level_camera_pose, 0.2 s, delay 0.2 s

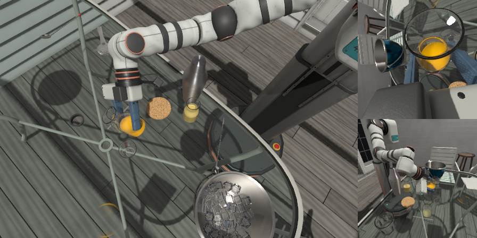R -93 504 187, 11 62 -77, -76 55 34, 58. Camera 691, 6 92 38, 100 -6 0
R477626297511562423424555534058

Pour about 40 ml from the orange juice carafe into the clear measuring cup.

R473629280493570428451560563048
